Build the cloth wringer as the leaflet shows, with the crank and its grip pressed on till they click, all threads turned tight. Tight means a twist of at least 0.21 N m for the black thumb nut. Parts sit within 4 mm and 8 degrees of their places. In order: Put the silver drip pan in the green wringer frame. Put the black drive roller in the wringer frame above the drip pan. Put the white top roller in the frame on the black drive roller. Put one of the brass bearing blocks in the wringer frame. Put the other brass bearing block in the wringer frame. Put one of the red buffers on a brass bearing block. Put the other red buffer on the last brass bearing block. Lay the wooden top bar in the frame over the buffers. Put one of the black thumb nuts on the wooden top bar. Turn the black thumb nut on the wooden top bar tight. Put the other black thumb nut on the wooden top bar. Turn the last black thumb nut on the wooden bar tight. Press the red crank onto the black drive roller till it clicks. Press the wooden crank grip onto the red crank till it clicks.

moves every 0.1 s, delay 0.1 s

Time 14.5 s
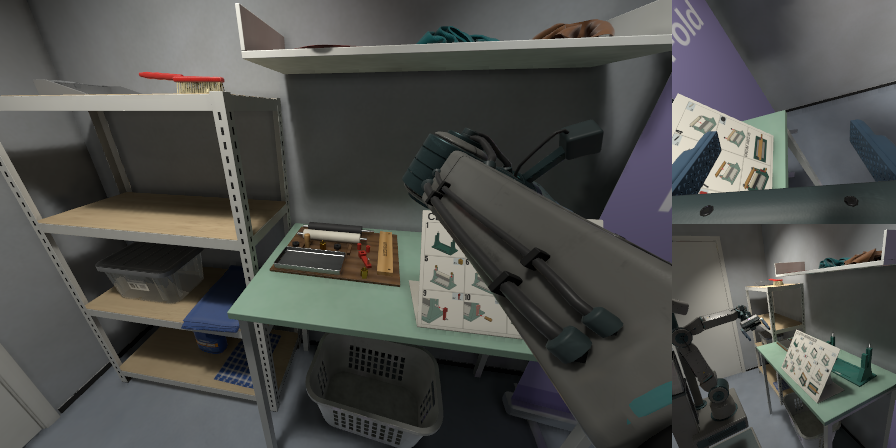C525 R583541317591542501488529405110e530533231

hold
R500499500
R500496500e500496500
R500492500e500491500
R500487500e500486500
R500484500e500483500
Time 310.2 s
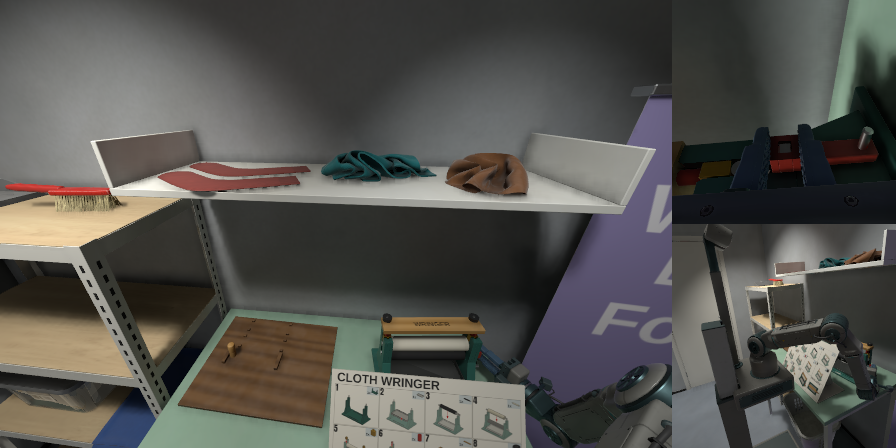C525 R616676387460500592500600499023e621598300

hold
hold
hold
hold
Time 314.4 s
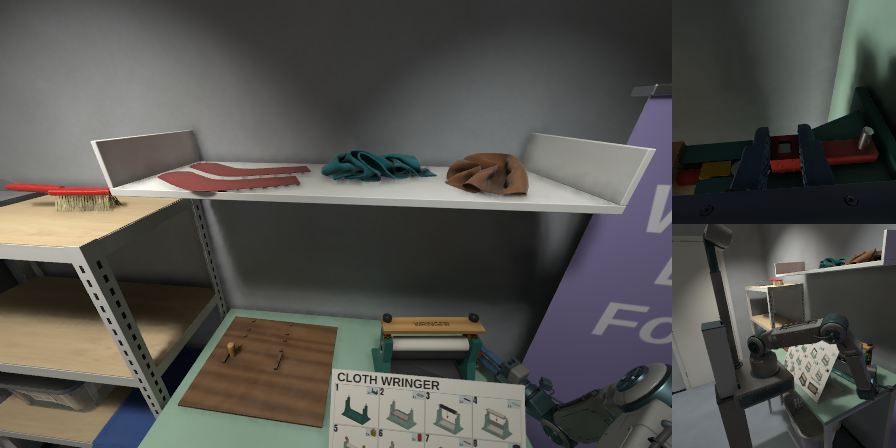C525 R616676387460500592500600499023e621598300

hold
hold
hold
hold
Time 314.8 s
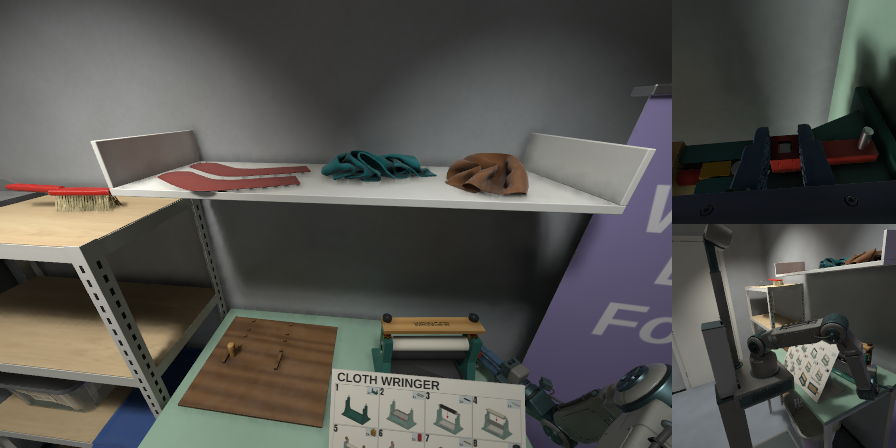C525 R616676387460500592500600499023e621598300

hold
hold
hold
hold
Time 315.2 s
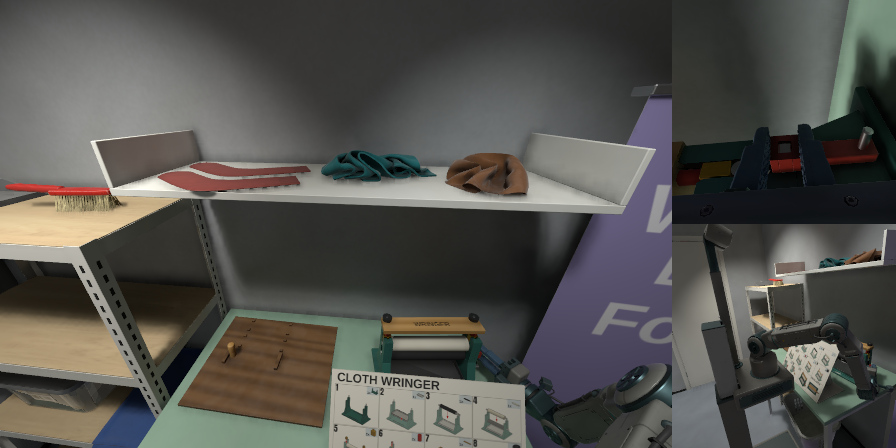C525 R616676387460500592500600499023e621598300

hold
hold
hold
hold
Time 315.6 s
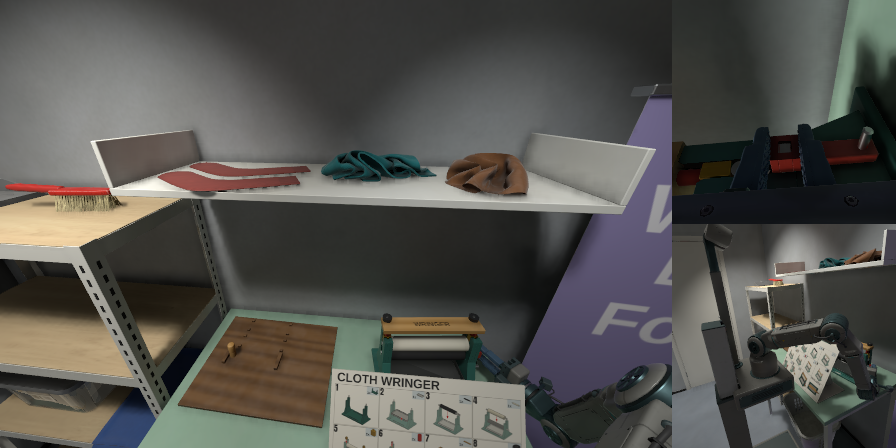C525 R616676387460500592500600499023e621598300

hold
hold
hold
hold
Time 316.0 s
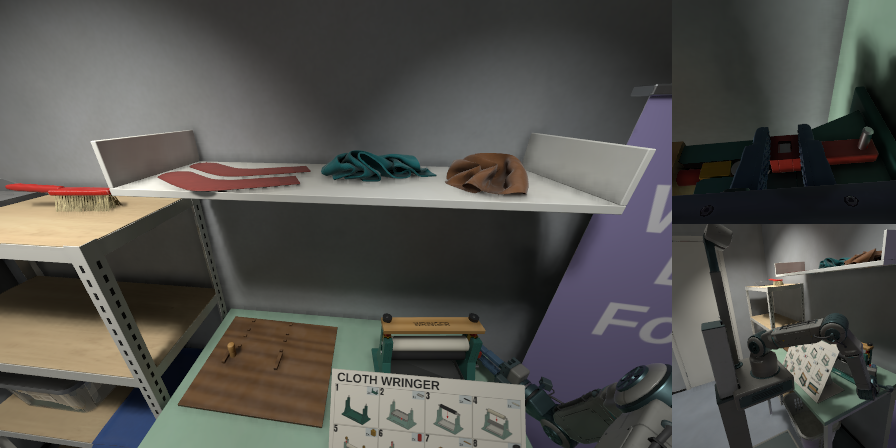C525 R616676387460501592500600499023e621598300

hold
hold
hold
hold
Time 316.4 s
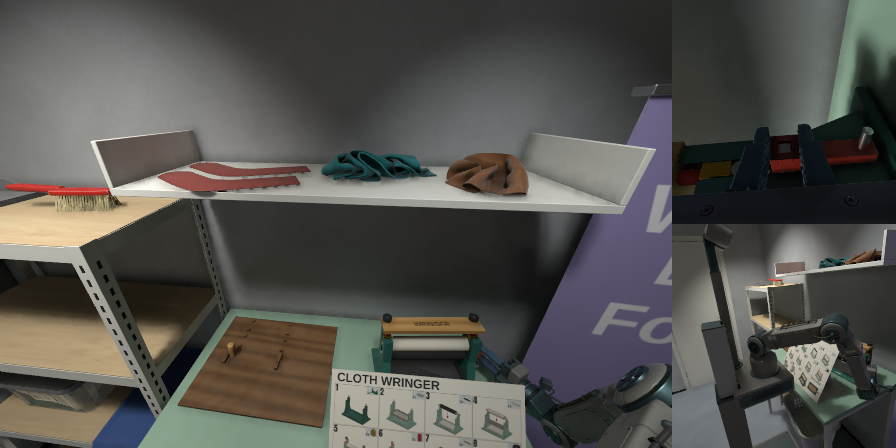C525 R616676387460500592500600499023e621598300

hold
hold
hold
hold
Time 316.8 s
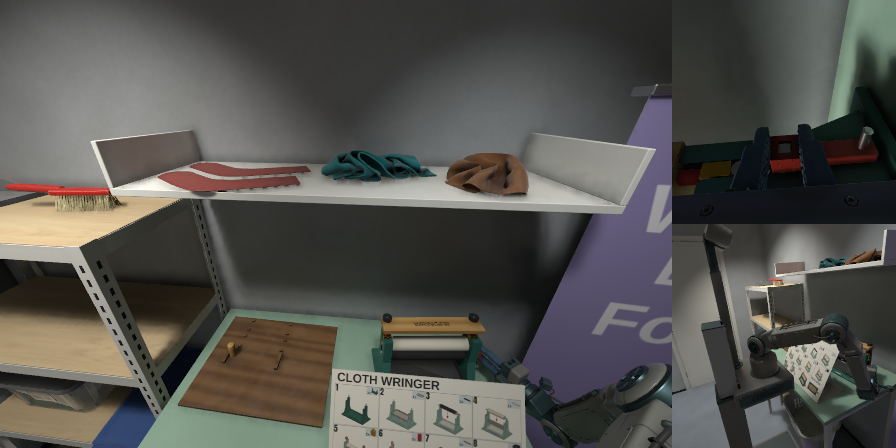C525 R616676387460500592500600499023e621598300

hold
hold
hold
hold
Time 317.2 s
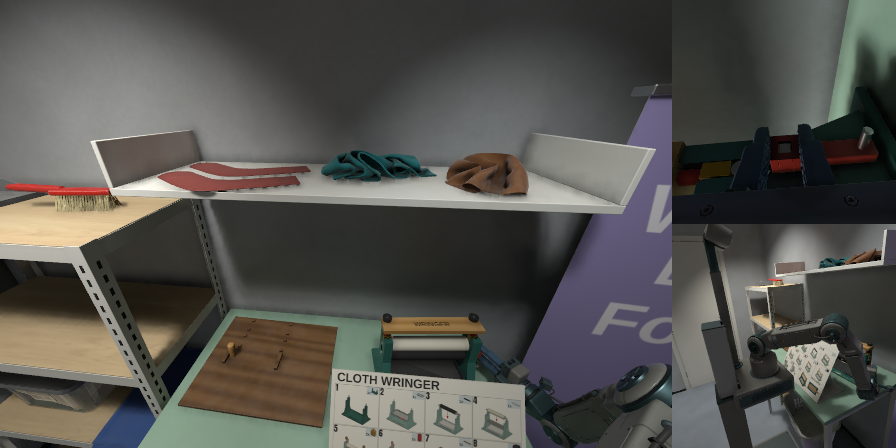C525 R616676387460501592500600499023e621598300

hold
hold
hold
hold
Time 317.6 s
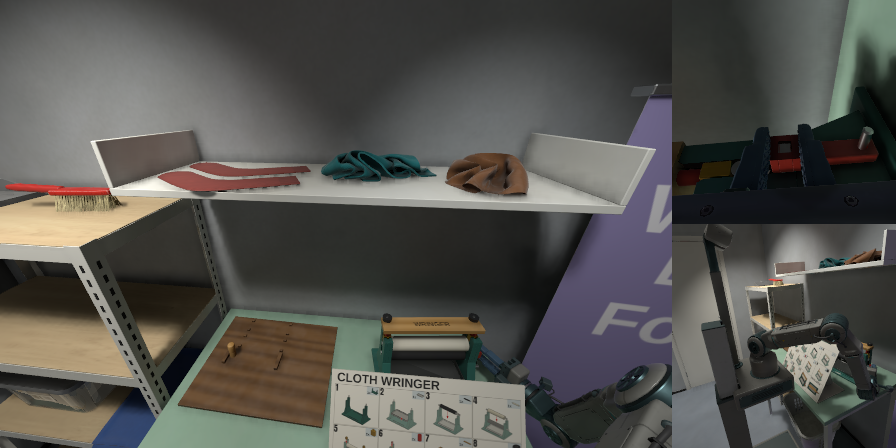C525 R616676387460500592500600499023e621598300

hold
hold
hold
R500500500500500500500
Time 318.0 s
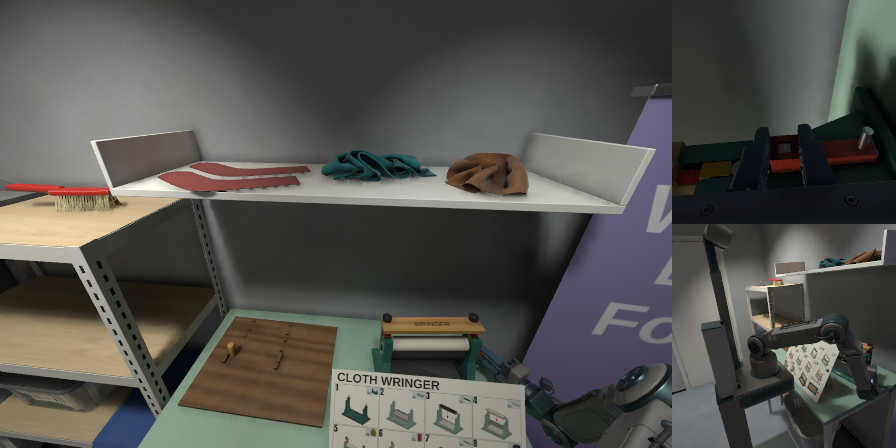C525 R616676387460500592500600499023e621598300

hold
hold
hold
R501500500500500500515
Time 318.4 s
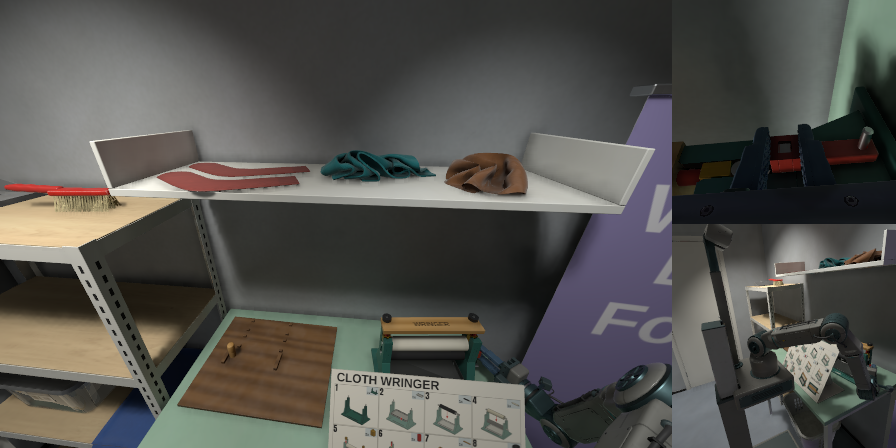C525 R616677387460501591500600499023e621598300

hold
hold
hold
R500500499
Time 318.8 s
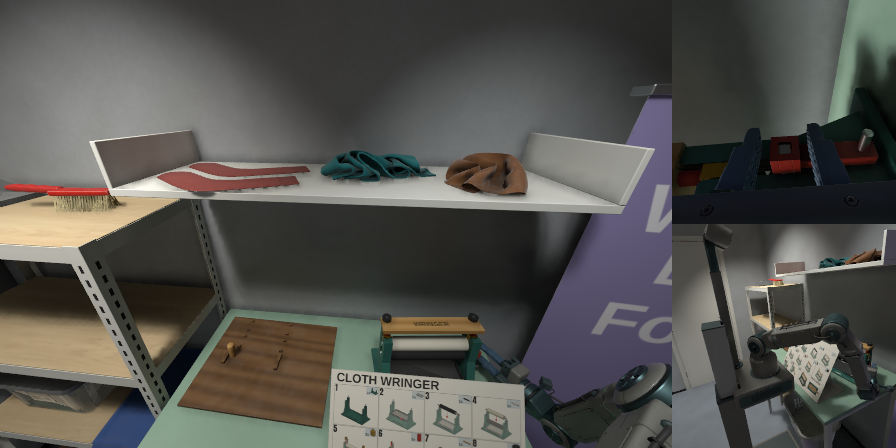C525 R616677388460501591500600499038e621598300

R505500494500501500500
R513500487
R520500478494501498500
R523499470485500495500
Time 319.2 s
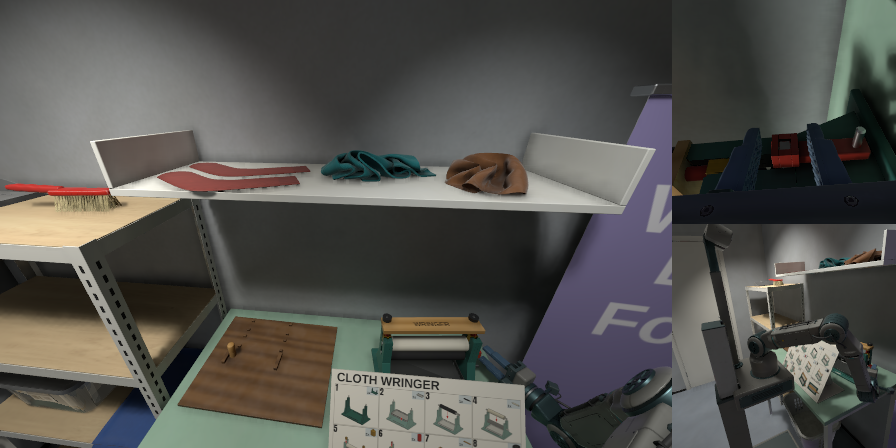C525 R620677382461504592501600496038e622596297

R517491465478499488500
R508481463475496480500
R494472469476492473500
R482467478478487468500
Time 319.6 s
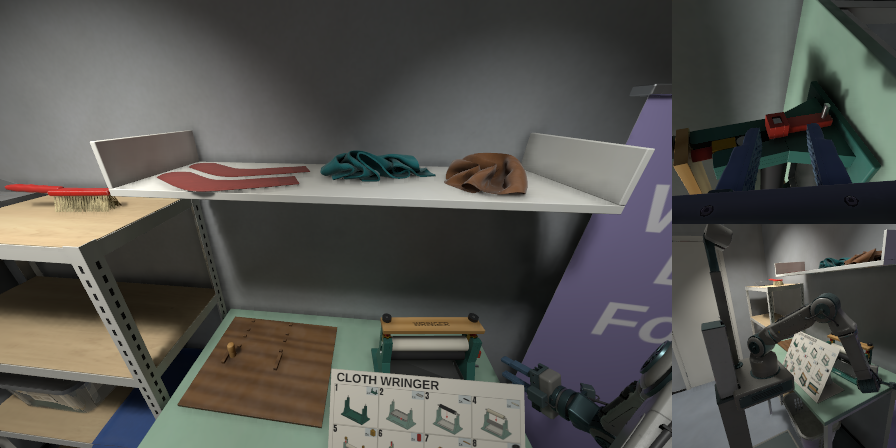C525 R624670368463543582527590465038e608570295

R473466487481481467500
R468467492484476468500
R465469495486472470500
R461469498488470472500
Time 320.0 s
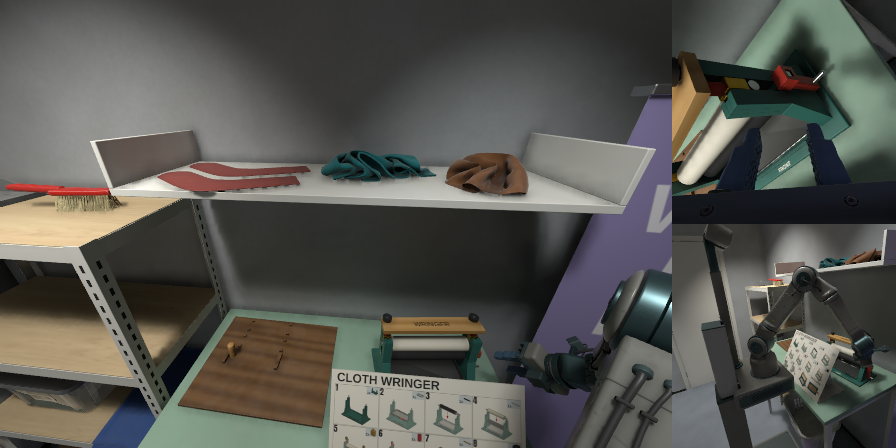C525 R611656363469576557574557464038e582547294

R455467501490470475500
R449466503491471479500
R445468506493479487500
R442470509496489494500
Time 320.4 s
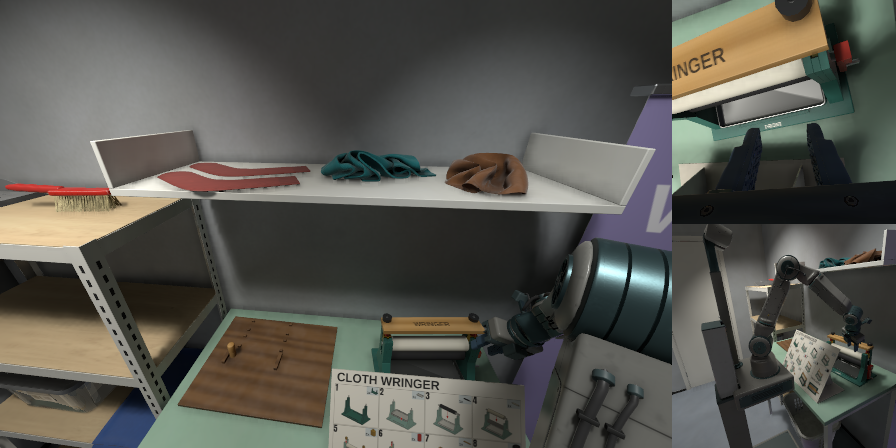C525 R591643364477590536596528492038e561537289

R439474511499496498500
R437477512502499499500
R436481514506500499500
R435486515509500499500
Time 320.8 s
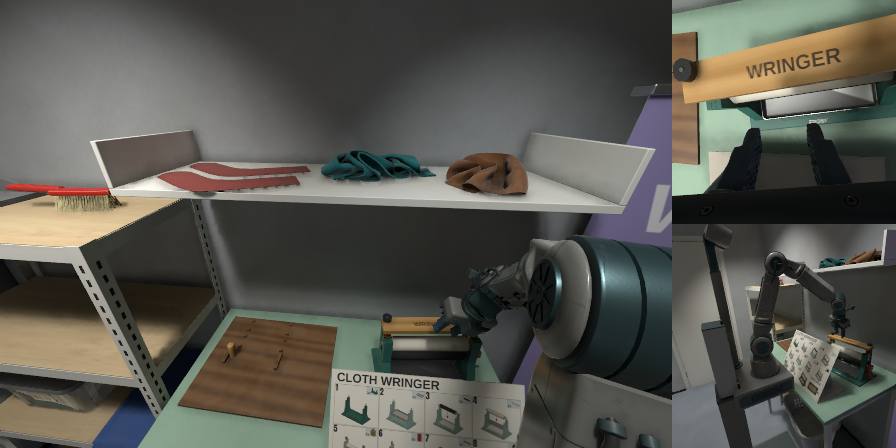C525 R565633369478590537597525496038e549532280

R435490515510500498500
R435493516512500498500
R434496517513500497500
R435500516514500497500
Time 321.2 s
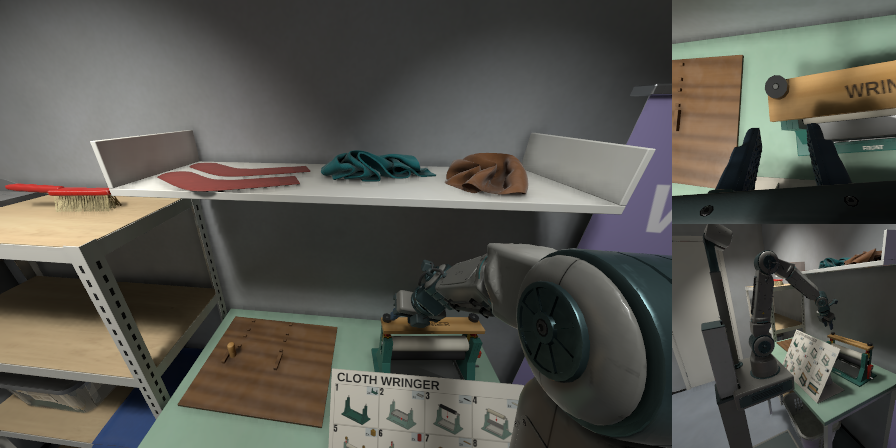C525 R537630376482584552598521499038e543531274

R442501514513500498500
R454503510511500498500
R460503509510499498500
R457505510511499498500
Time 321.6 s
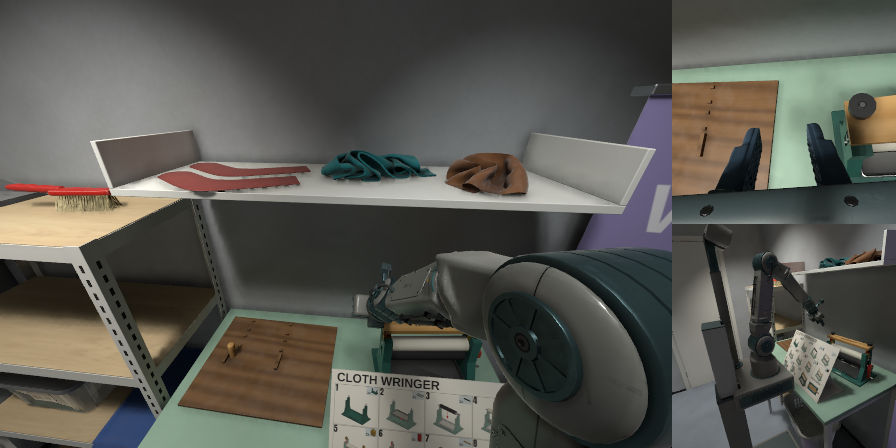C525 R516631381485574565598517503038e538531277

R448508512513500497500e477507520
R439511513514500497500
R434513512514500496500
R437516511514501497500
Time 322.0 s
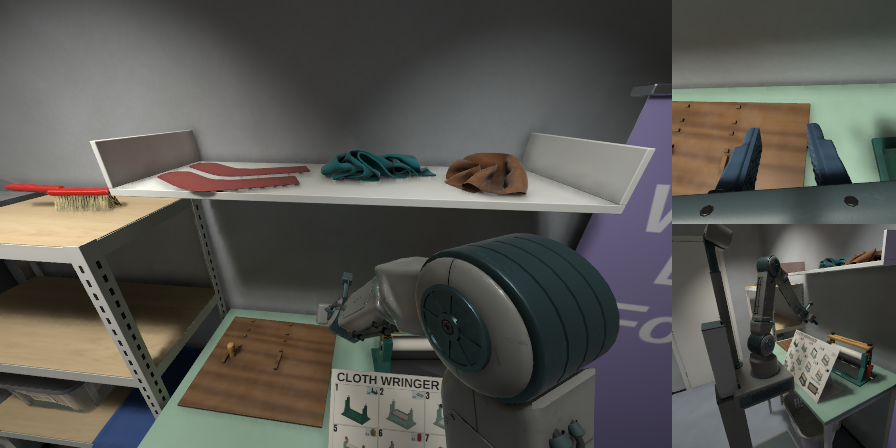C525 R492635386488561578599512506038e527536288

R438518510514500497500
R438520509513499497500
R439523507512500497500e449532526
R440525505511500498500e446536521
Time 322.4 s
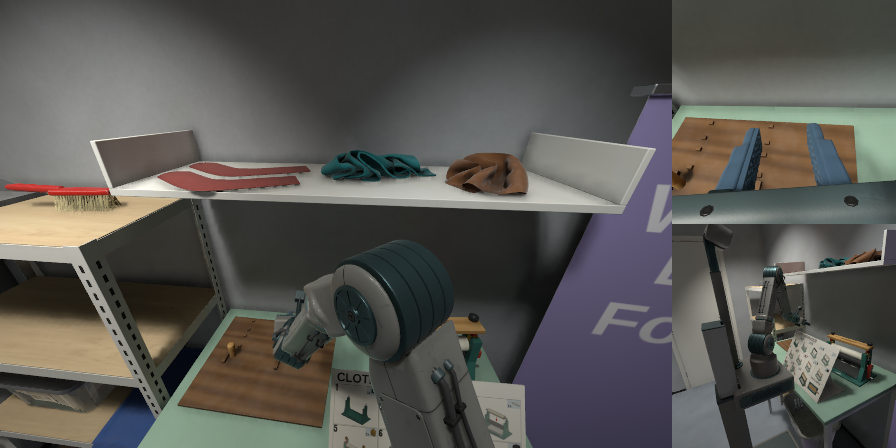C525 R466644390491546588600506507038e508547301

R440526503511500498500
R442528502509500498500
R442530501508500499500
R443532500507499499500
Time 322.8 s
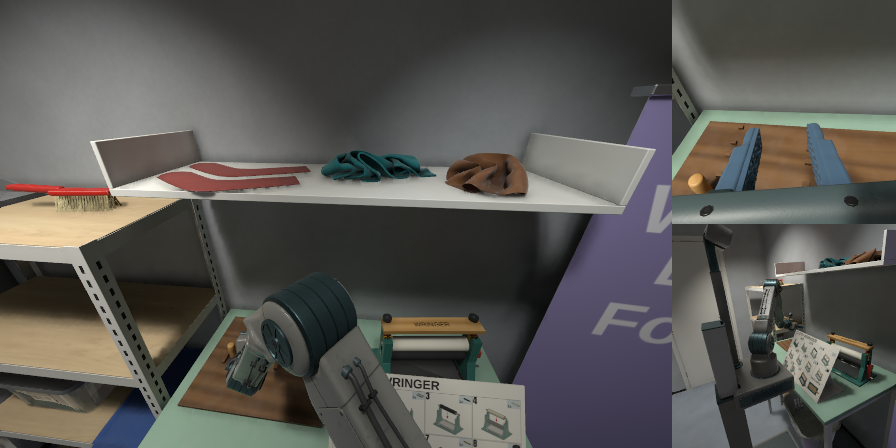C525 R441656392492534594600502508038e487565308

R444534498505499499500
R447535498504500499500
R451534497
R458531497
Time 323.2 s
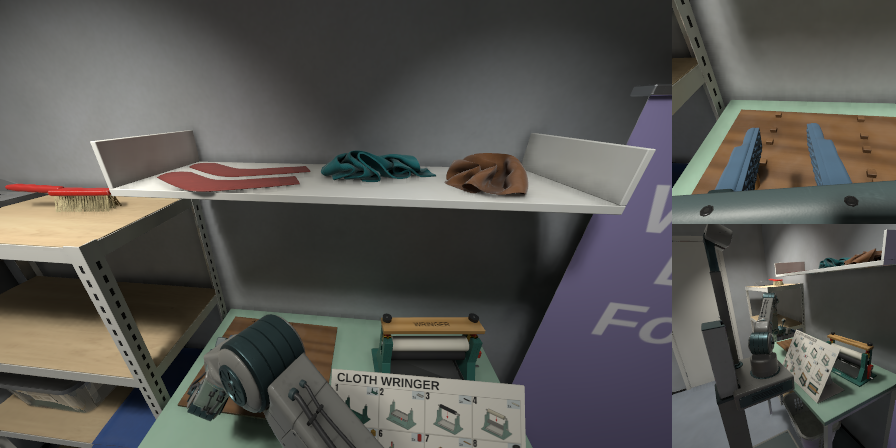C525 R418671391493528596600500508038e471587309

R470524498501499500500
R482518501
R492514506
R498510508
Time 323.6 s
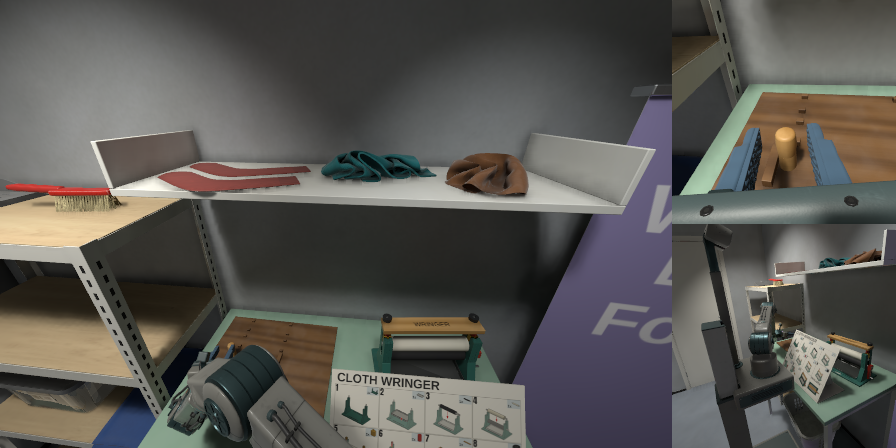C525 R409679392492527596600499508038e466599309

R500505505
hold
hold
hold
hold
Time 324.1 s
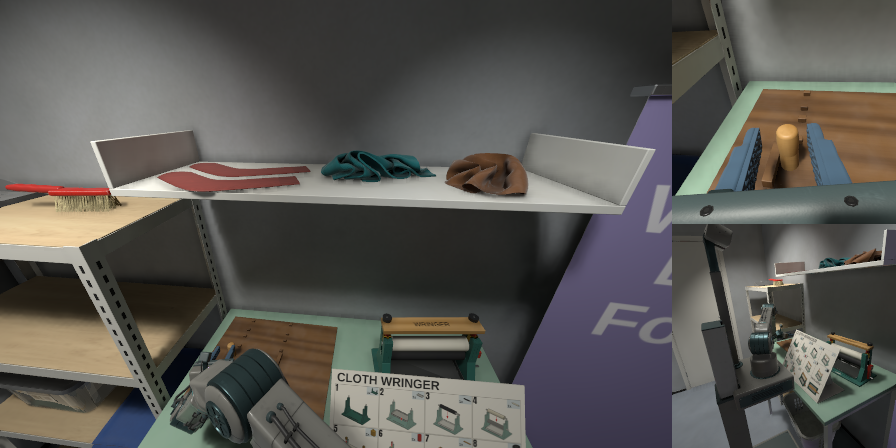C525 R408681393492528596600500508038e465601309

R501503506
R501507511500501501500
R501512514
R500514514
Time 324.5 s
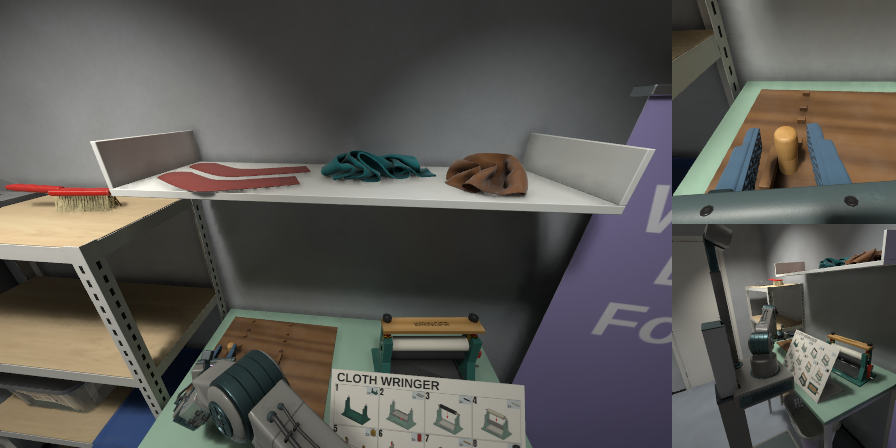C525 R409684397493528596600500507038e465605311

R500514513
R500514511
R500512509
R499510507
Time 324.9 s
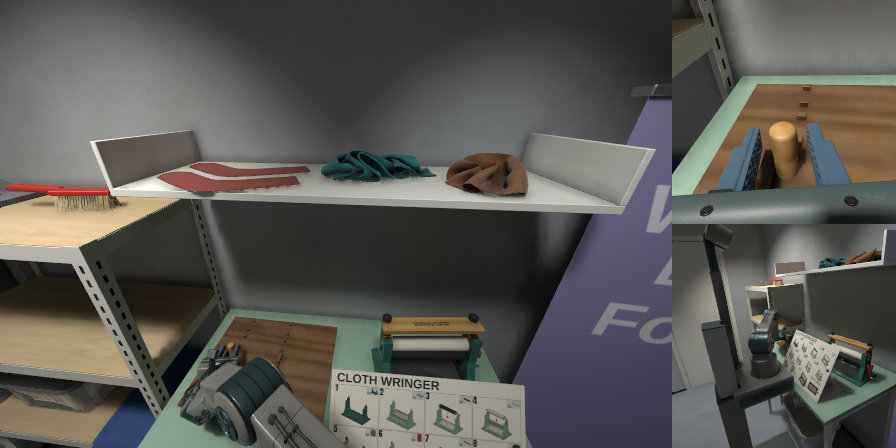C525 R408689402493527596600501507038e465612313

hold
R500501501
hold
R501500500500500500462
